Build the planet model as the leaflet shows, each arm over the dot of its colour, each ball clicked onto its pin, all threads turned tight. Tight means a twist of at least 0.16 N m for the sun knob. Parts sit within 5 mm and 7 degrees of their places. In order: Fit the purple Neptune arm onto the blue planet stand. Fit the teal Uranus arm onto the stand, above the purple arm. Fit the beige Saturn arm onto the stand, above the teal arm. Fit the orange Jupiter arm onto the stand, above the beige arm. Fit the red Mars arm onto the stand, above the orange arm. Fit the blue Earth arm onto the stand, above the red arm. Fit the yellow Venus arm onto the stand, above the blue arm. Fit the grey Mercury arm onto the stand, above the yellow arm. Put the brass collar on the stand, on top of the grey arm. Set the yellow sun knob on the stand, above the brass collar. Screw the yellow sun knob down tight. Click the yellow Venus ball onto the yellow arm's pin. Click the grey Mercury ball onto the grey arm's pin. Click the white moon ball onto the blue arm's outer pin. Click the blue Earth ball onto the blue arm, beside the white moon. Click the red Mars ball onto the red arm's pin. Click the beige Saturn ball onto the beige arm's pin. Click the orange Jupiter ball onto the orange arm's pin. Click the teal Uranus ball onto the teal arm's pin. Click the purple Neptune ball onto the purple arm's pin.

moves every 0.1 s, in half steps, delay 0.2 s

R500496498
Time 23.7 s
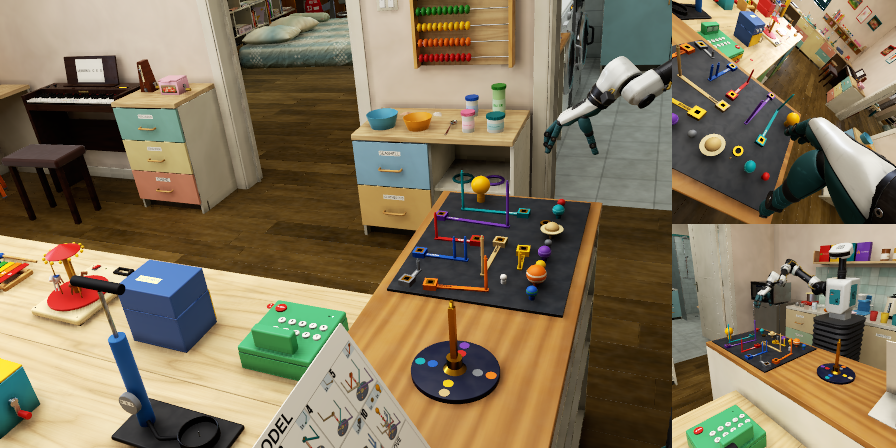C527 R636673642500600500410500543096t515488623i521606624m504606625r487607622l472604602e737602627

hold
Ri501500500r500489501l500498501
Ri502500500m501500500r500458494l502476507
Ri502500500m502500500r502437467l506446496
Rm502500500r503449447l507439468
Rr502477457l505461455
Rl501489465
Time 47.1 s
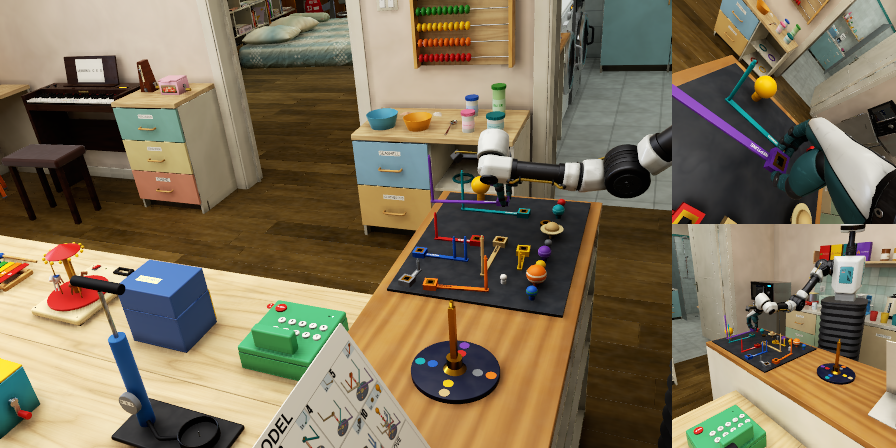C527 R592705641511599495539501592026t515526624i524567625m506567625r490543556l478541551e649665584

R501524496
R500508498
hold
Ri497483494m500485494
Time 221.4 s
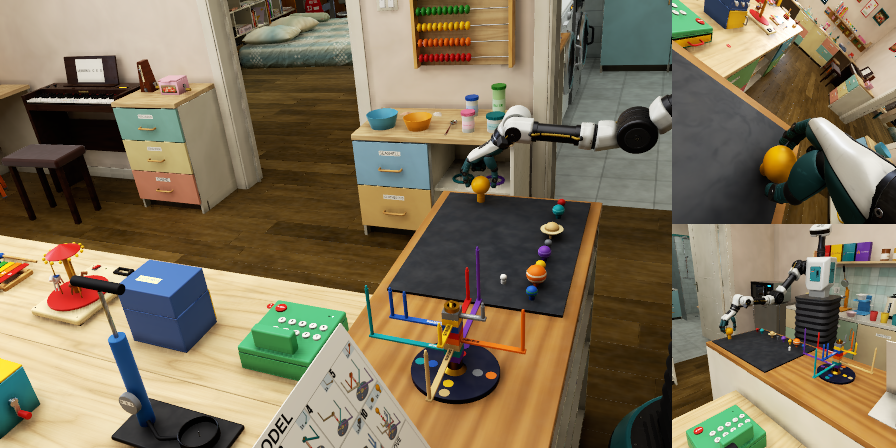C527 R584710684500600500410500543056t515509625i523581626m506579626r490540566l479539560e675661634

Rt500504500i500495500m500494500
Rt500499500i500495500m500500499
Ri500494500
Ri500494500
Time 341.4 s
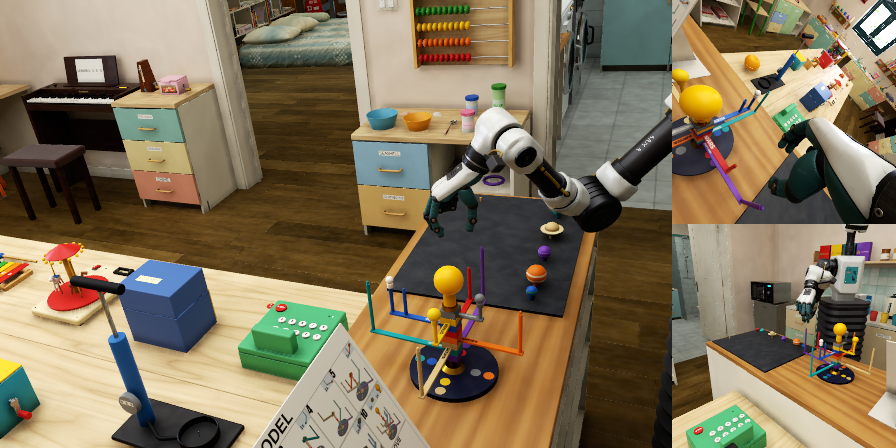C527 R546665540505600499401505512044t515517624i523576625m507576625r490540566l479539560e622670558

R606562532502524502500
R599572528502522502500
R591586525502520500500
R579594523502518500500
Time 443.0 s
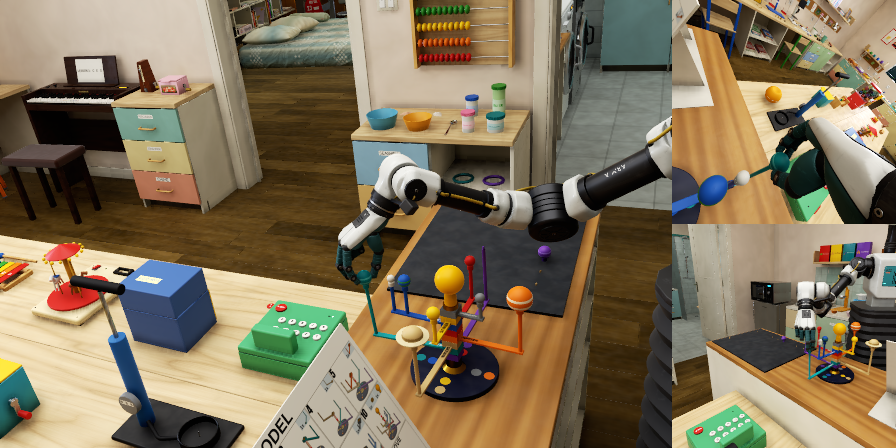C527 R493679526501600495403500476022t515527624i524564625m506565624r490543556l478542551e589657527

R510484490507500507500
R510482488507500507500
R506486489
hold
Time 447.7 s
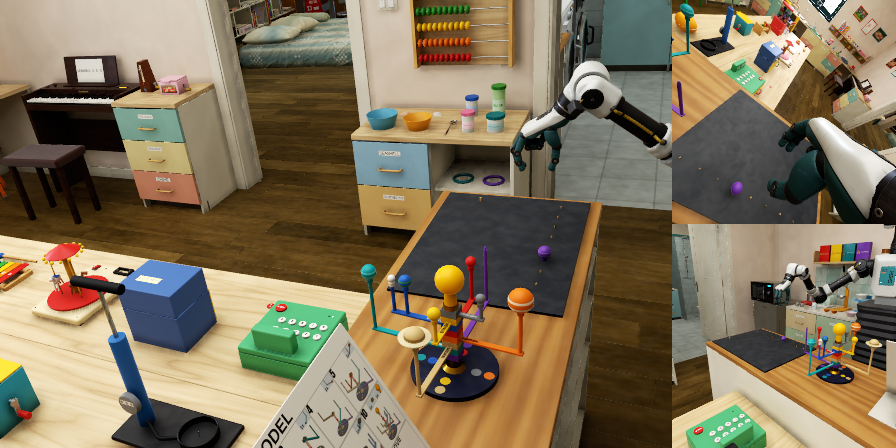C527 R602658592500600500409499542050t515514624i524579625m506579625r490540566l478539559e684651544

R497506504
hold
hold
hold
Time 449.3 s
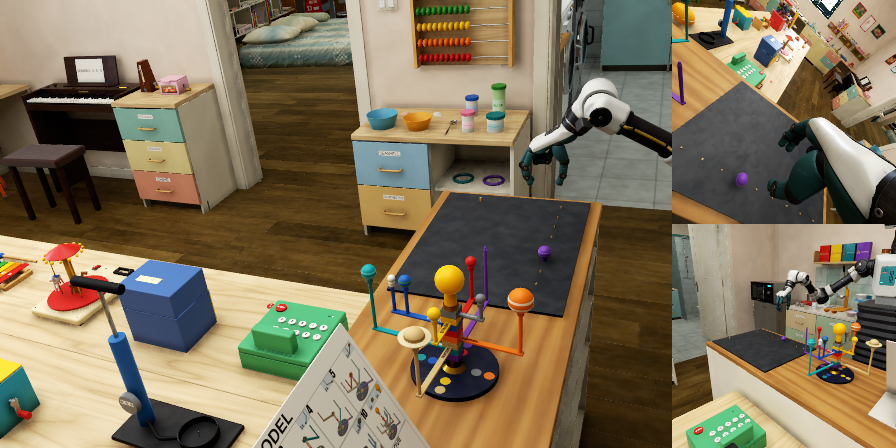C527 R605674592500600500410500543050t515514624i524579625m506579625r490540566l478539559e692657540

R503606494
R503596494
R503578494
R503560494
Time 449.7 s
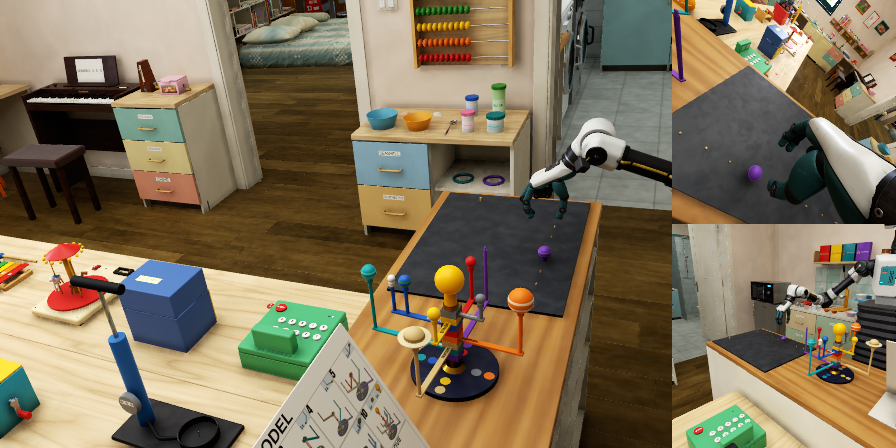C527 R606696592499600500410500543050t515514624i524579625m506579625r490540566l478539559e693665533

R503540494
R503526494
hold
hold
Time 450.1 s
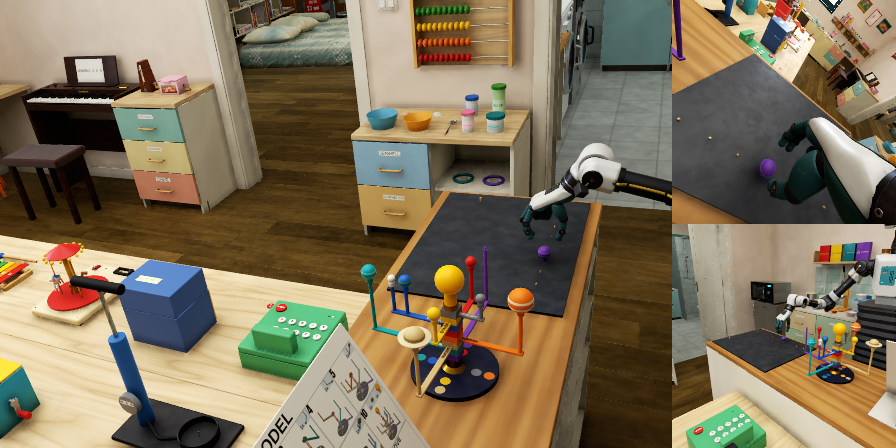C527 R606707592500600500410500543050t515514624i524579625m506579625r490540566l478539559e692668530

hold
R503500496
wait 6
R505498495
R509496494
hold
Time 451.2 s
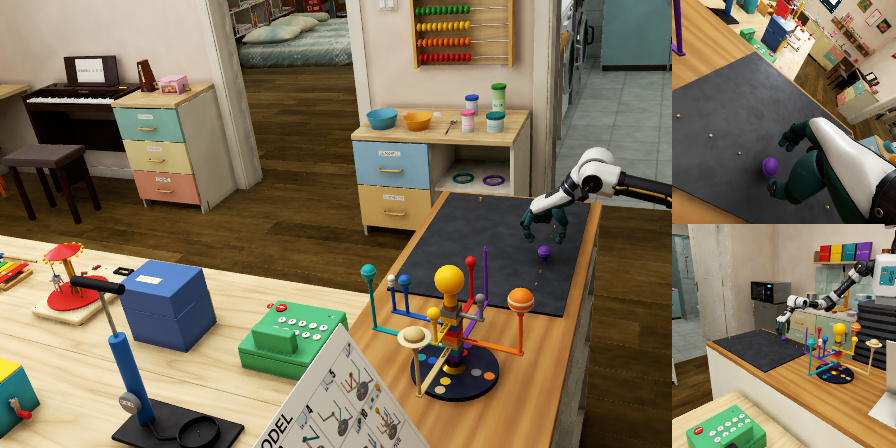C527 R606708592499600500410499543050t515514624i524579625m506579625r490540566l478539559e692668530

hold
hold
R501512494500502498500t500505500i500495500m500495500
R501524496
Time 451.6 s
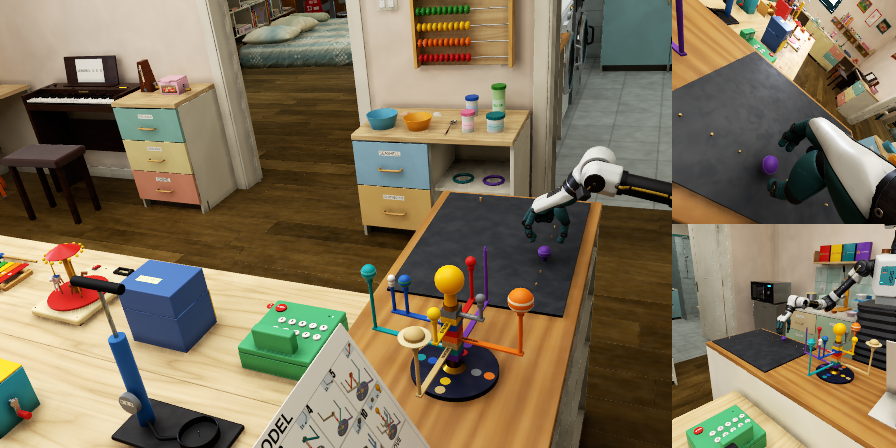C527 R607708592499600500410499543050t515514624i524579625m506579625r490540566l478539559e693668530

R501534496t500505500i500495500m500495500
R502534498t500504500i500495500m500495500
R503528496t500504500i500495500m500495500
R503518494i500495500m500495500
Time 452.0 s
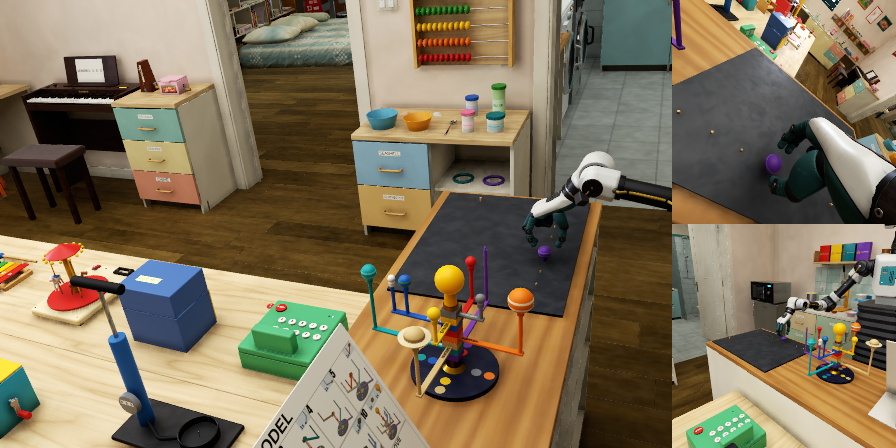C527 R607713592500600500410500544040t515519624i524574625m506574625r490540566l478539559e691670528

R501510494t500504500i500495500m500495500
Rt500504500i500495500m500495500
Rt500504500i500495500m500495500
Rt500501500i500494500m500494500
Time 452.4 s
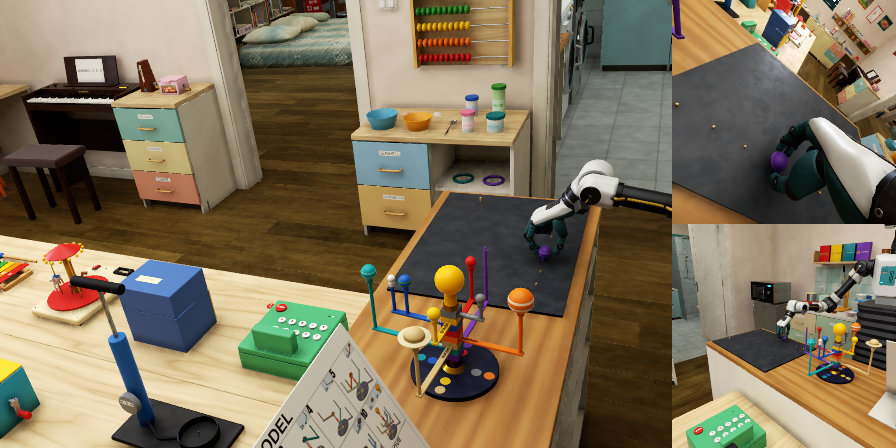C527 R607717592500600500410500543030t515523624i524568625m506568625r490540566l478539559e691671527

Rt500506499i500497499m500497499
Rt502520495i499492497m499492496r500500498l501500498
Rt503532488i498487495m499487493r500500497
Rt504534487i497485495m499486493l501500497
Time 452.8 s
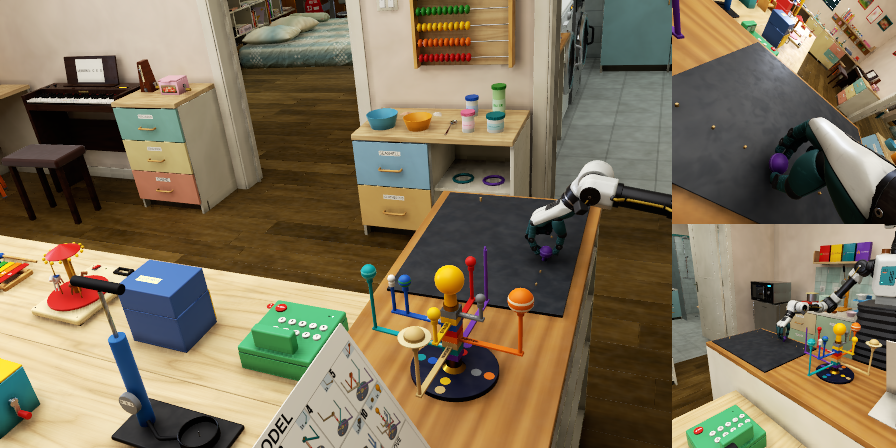C527 R606717592500600500410500543025t515524625i524564626m506564626r490540566l478539559e691671527

R503498496t503534487i497483494m500485493r500500497
R503488496t503529489i498484495m500486494r500500497l501500498
R501472496t502523493i499487496m500489496r500500497l500500498
R499444494r500500497l500500498
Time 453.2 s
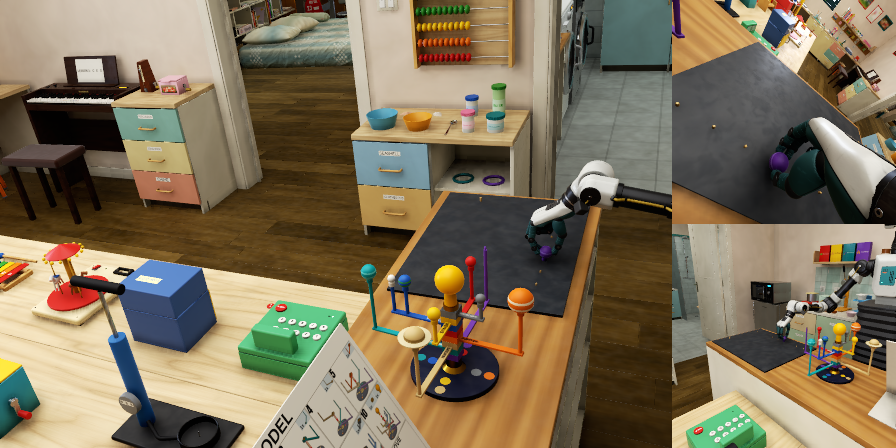C527 R607717592500600500410500543022t515527624i523564625m506563625r490540562l479539556e691670527

R496420489l500500498
R484400477r500501497l500501498
R470390464
R456392449t502526491l500501498
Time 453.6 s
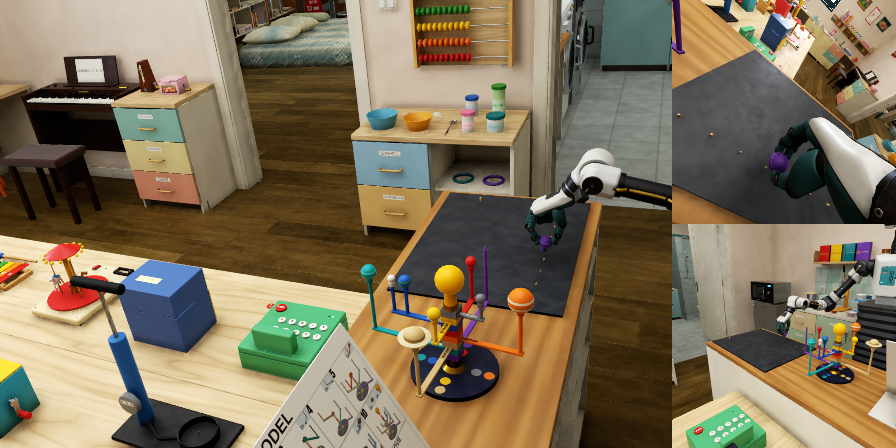C527 R606704591500600500410500544022t515526624i525564625m506563625r491540559l479539553e692667531

R446400437t502529489i497485495m499487494r499501499l500501499
R438414430t503532487i497484494m499485493l500501499
R431422424t503533487i497483494r499501499
R424432417t503529489i497484495m500486494r500501499
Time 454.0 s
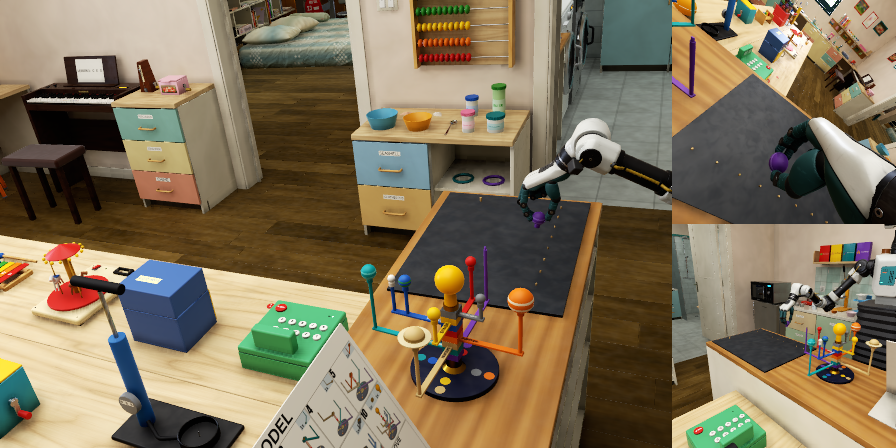C527 R598685583500600500410500544022t515527624i524564625m506564625r490541557l479541552e683667530

R422440413t502523493i498487496m500489496l500501499
R419450410r500502499
R417458408
R421472410500498500500
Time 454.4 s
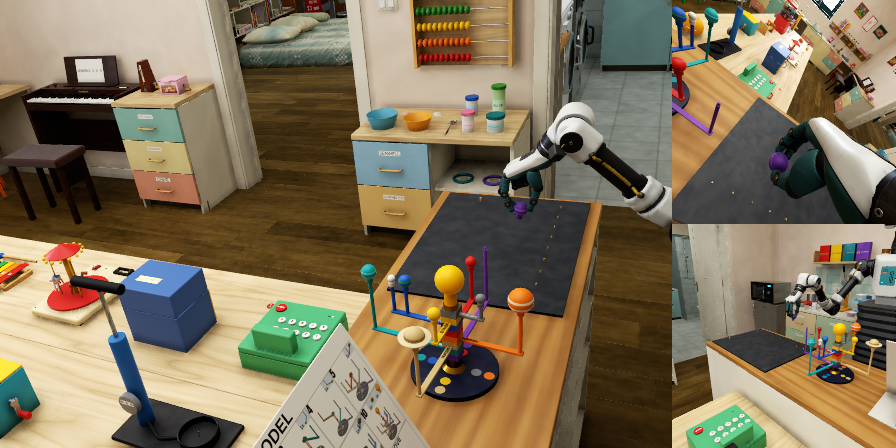C527 R581670566500600500410500544022t515527624i524564626m506564625r490542556l478542551e652668514

R424484415
R438500430
R451512444
R472520466
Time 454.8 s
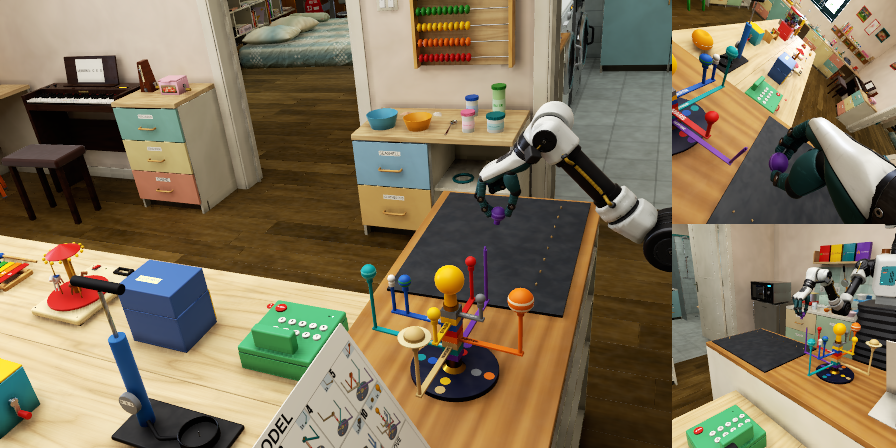C527 R567664552500600500410500543022t515526624i524564625m506563625r490543555l478542550e638665500

R487520481
R498514491
hold
R501502494
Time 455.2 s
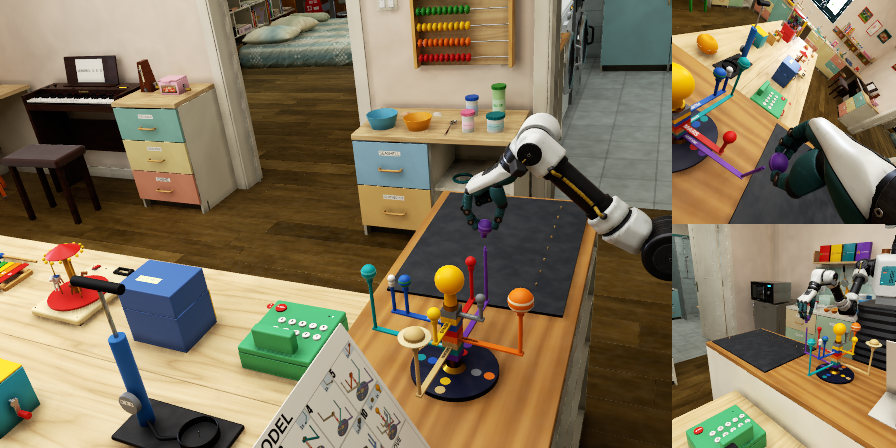C527 R560668544500600500410500543022t515526624i524564625m506563625r490543555l478542550e634664492

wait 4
R499502494
hold
hold
hold
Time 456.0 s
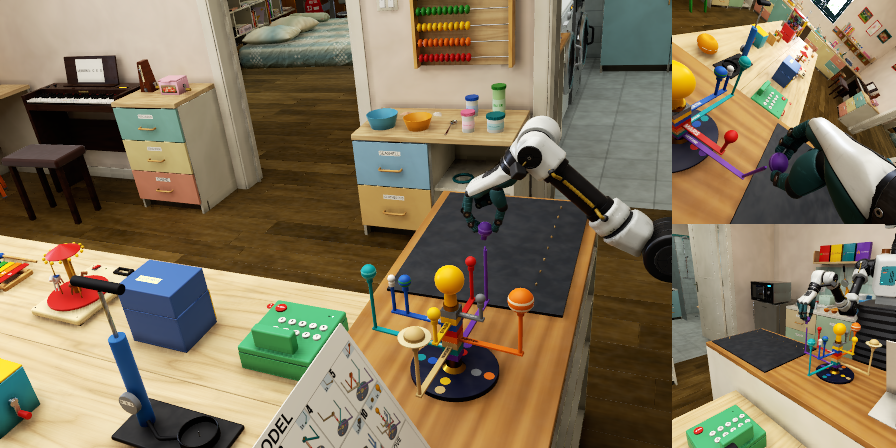C527 R560668544500600500410500543022t515526624i524564625m506563625r490543555l478542550e634664492

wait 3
R501502494500500498500
R499502496499500496500
R499502496497500495500
R499502496495500495500
R501504496495498495500
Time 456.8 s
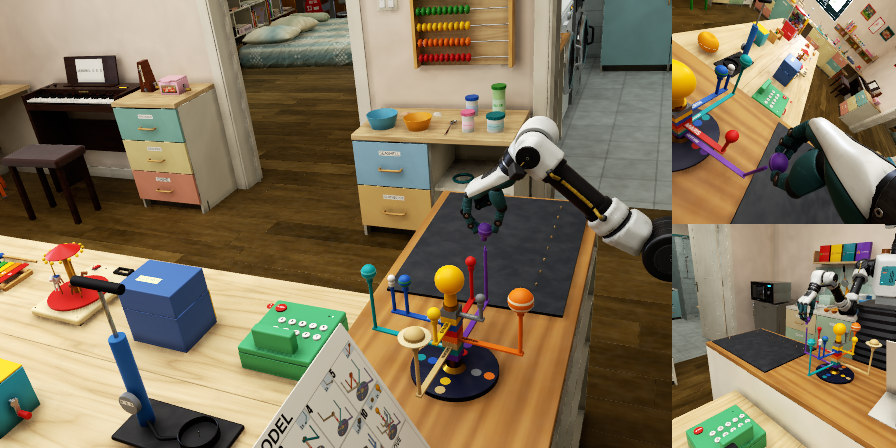C527 R559668544502600499410502543022t515526624i524564625m506563625r490543555l478542550e634663492

R501504496495498493500
R501504496497500493500
R499502496497500493500
R499504496495500495500
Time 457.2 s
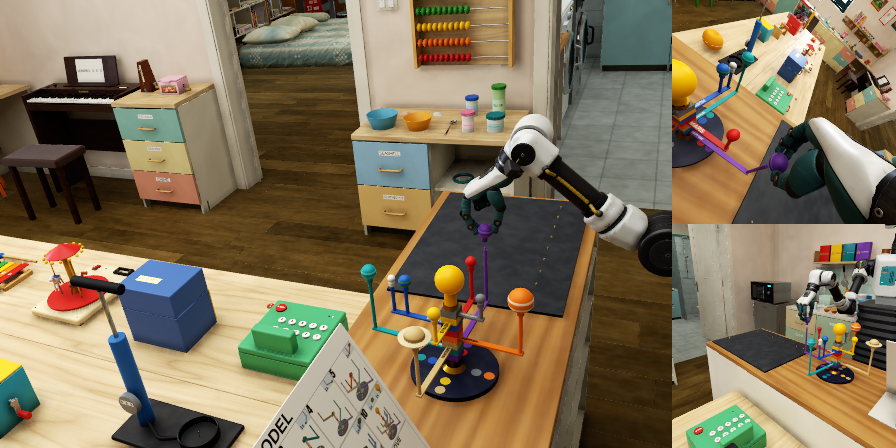C527 R559669544506600494410508543022t515526624i524564625m506563625r490543555l478542550e633661494

R499504496495500495500
R501508496495500493500
R501508496497500493500
R501514496
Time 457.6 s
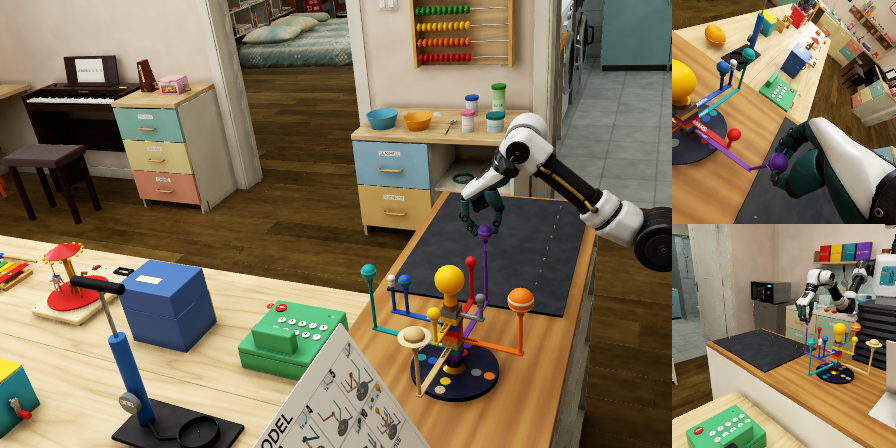C527 R559670544510599491410513543022t515526624i524564625m506563625r490543555l478542550e632660496

R501518494498498498500
R501520494
R501514496500500500500
R501508496
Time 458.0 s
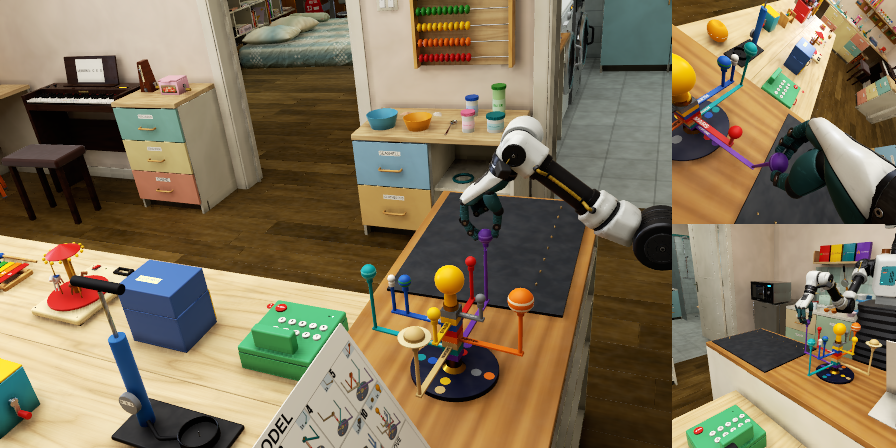C527 R559673544513599489411516542022t515526624i524564625m506563625r490543555l478542550e632660496

hold
hold
R502508498498500502500
R504516501495500503500
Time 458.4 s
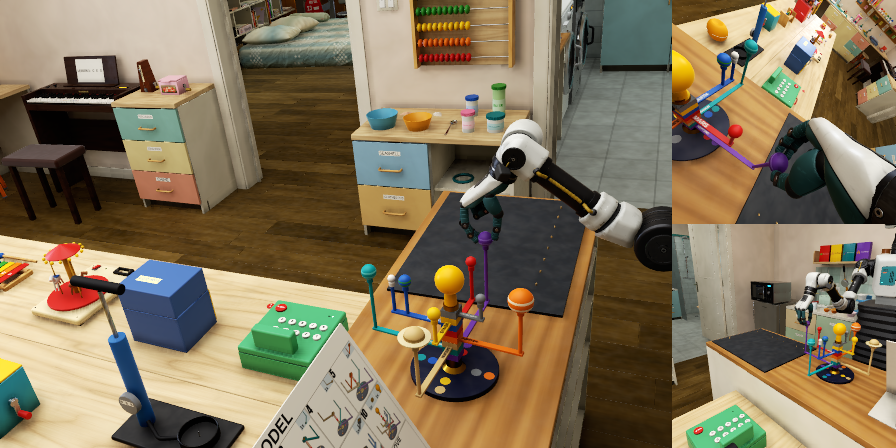C527 R559674544512599489411516542022t515526624i524564625m506563625r490543555l478542550e632660496

R506522503493500503500
R506522501
R504522499496498501500t502528490i497486495m500489495
R503524496498498502500t503531488i497484494m500487494
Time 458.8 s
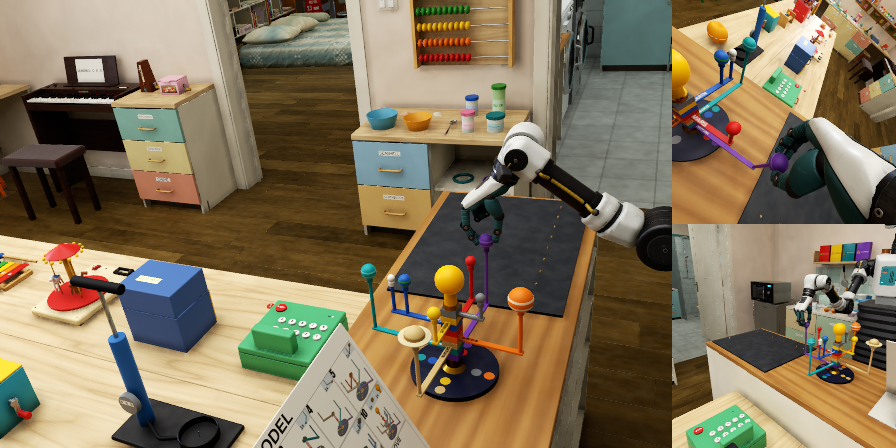C527 R560676546510598486411516542022t515526624i524564625m506563625r490543555l478542550e634661498

R503526496498498502500t503534486i497483494m500486494
R503528496498500500500
R503528496m499487495
R501524494
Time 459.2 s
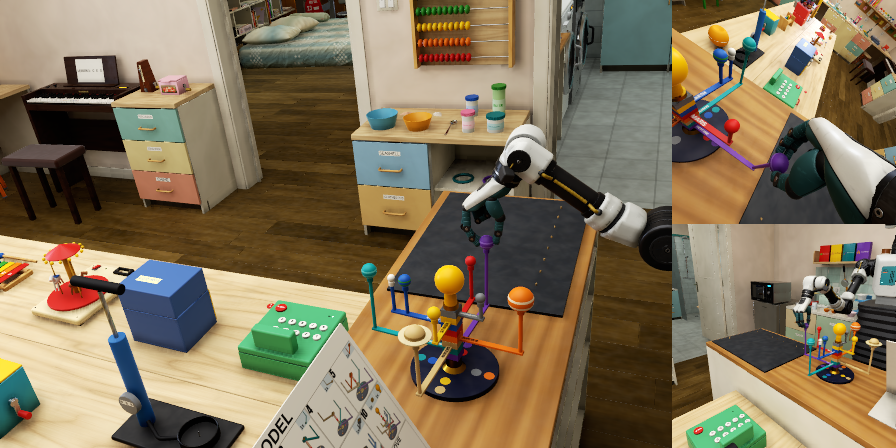C527 R560678547508598484410514542022t515526624i523563625m507563625r490543555l478542550e636663500

R501522492498498500500
R502520490
R501504486503498496500
R497488481505500493500
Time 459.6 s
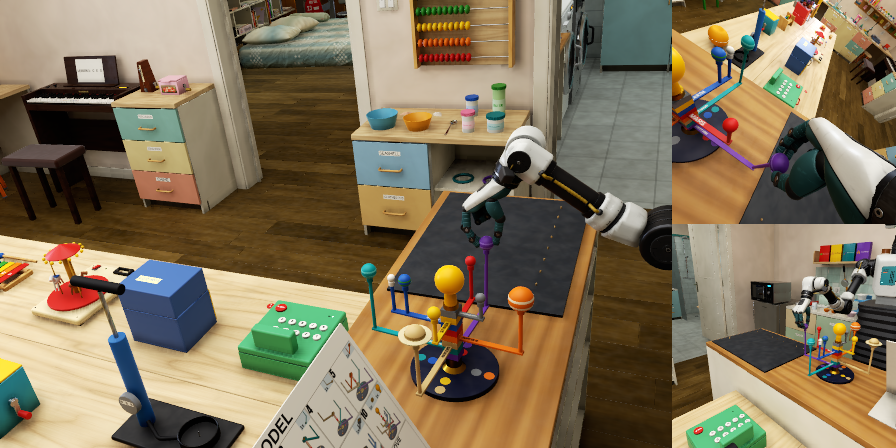C527 R560679547508598483410514541022t514526624i523563625m506563625r490543555l478542550e636662500

R494480479507500493500
R495478481509500496500
R499484484
R502492490t504530489i498484495m500488495
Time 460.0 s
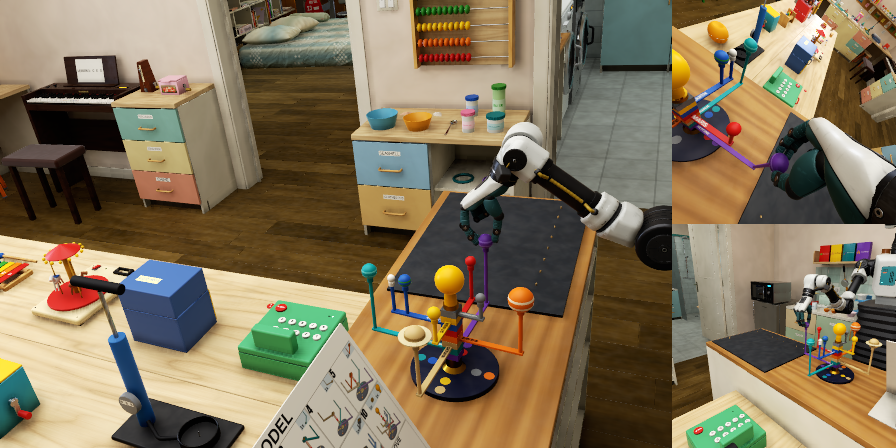C527 R559676545511598486411516542022t514526624i523564625m506563625r490543555l478542550e634661498

Rt503524493i498487496m500491497
hold
Rm500491496
Rt501513497i499493498m500495498
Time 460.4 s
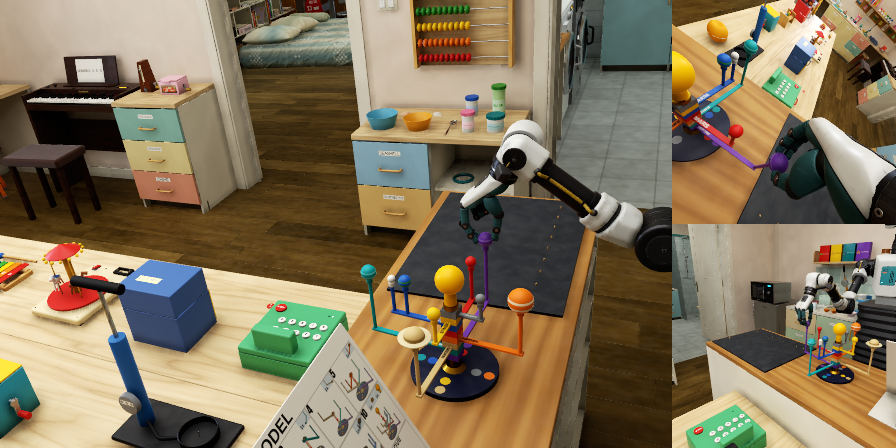C527 R559674544512599488411516542022t515526624i523564626m506563625r490543555l478542550e633661496

Rt500500499i501500500m500499500
R501498494t500498499i500502500m500502500
R501496494t500496500i500504500m500504500
Rt500492500i500511500m500511500r500499502l500499501
R499498496t500484500i500519499m500520499r500497504l501498505
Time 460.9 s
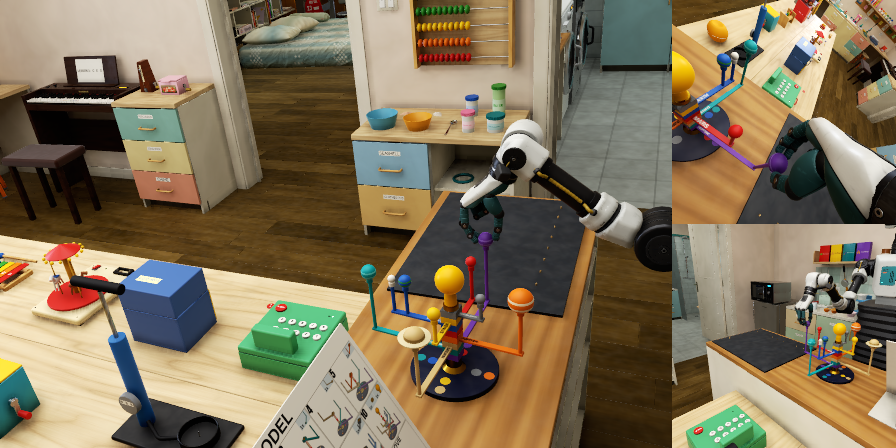C527 R559674544512599488411516543026t515524624i524566626m506565626r490543555l478542550e632660496

R499494496t500487500i500515500m500516500r500498504l500498504
R501484494t500492500r500499507l501498505
R503466496t500498500i500502500r500499505l500500503
R502446498r500499504l500500503
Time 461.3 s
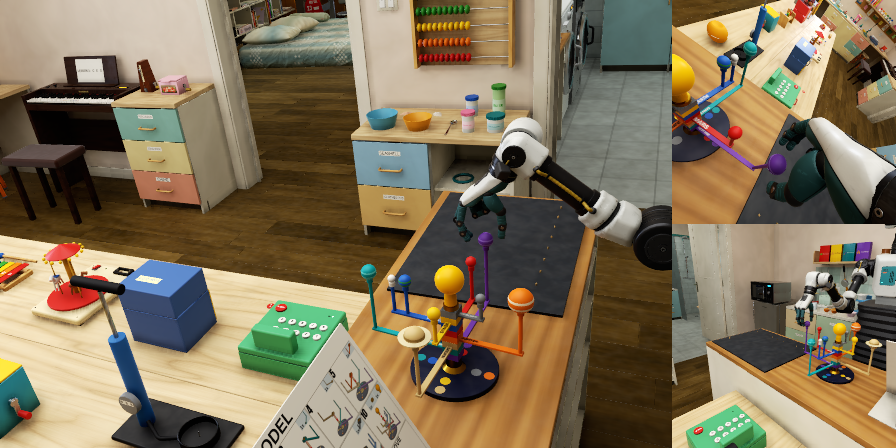C527 R559672544512599488411516543060t515509624i524584626m506584625r490541560l478540555e632660497

R508440510r500500502l500500502
R521450528r500500502
R535470551500498498500l501500501
R544486569l501500501
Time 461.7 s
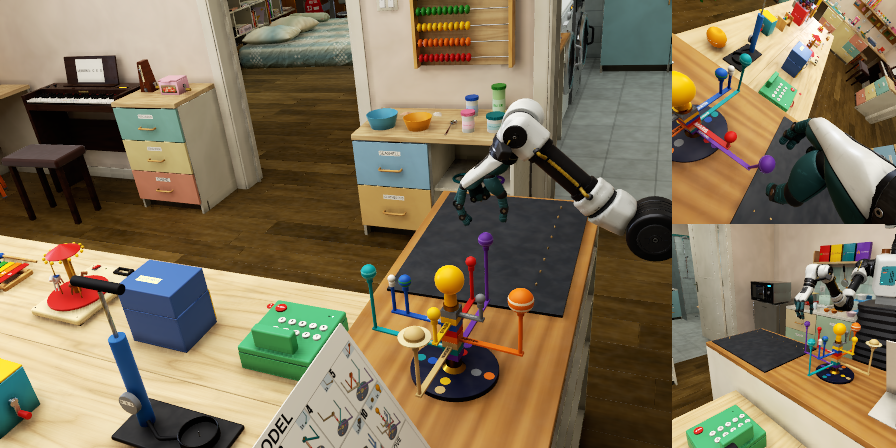C527 R560663546512599488411516542060t515509624i524584625m506584626r490540565l478540558e629656499

R544498571
R538504560
R529506542
R518506524
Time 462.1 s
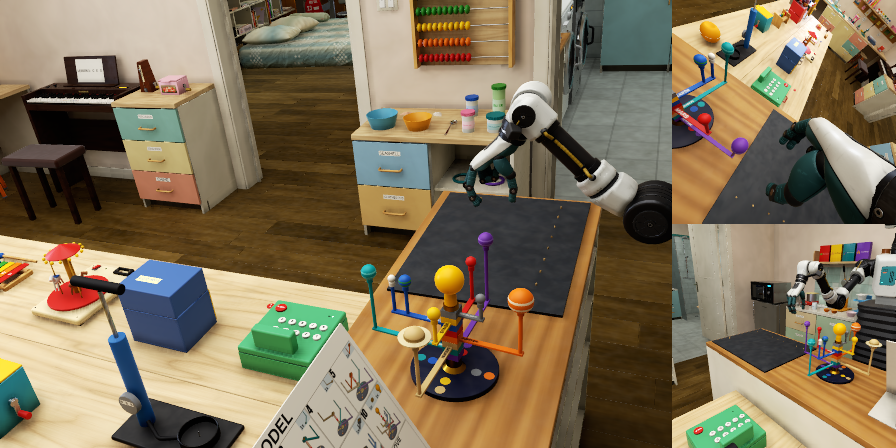C527 R569660560513599488411516542060t515509624i524584625m506584626r490540566l479540559e634654511

R510504510
hold
hold
hold
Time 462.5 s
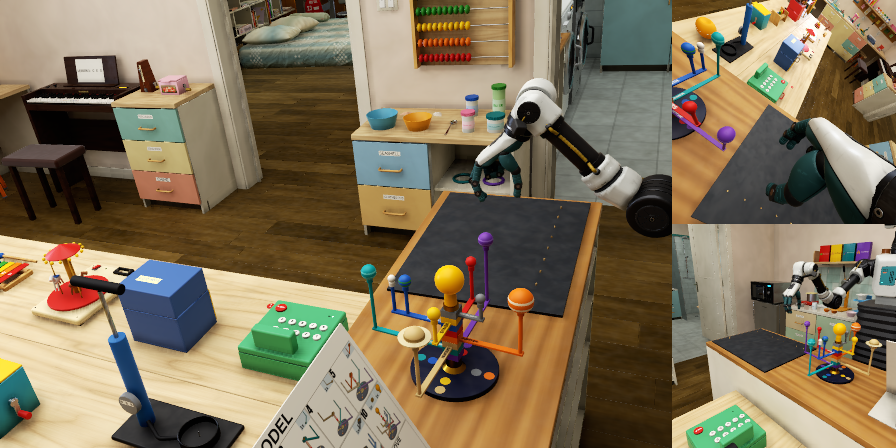C527 R572661566513599488411516542060t515509624i524584625m506584626r490540566l479540559e638654517

hold
hold
hold
hold
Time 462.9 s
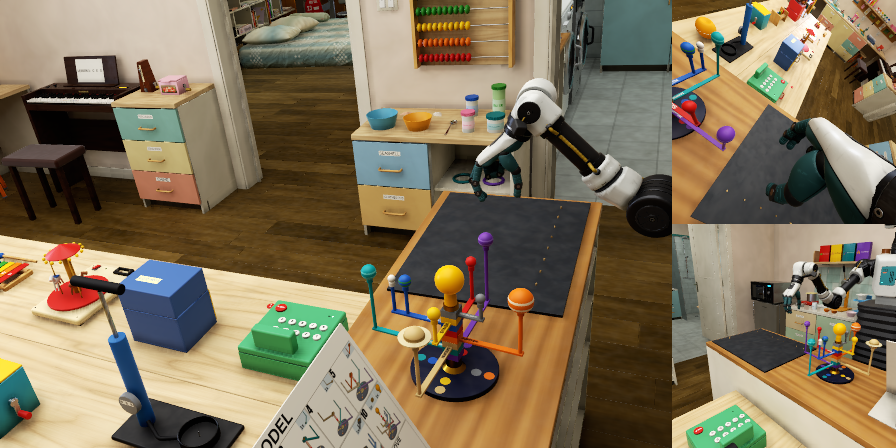C527 R572661566512599488411516542060t515509624i524584625m506584626r490540566l479540559e638654517

hold
hold
hold
hold
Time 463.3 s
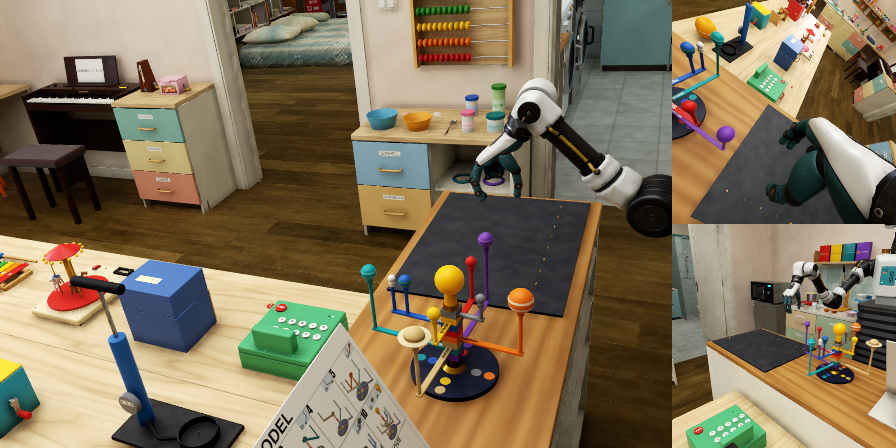C527 R572661566512599488411516542060t515509624i524584625m506584626r490540566l479540559e638654517

done
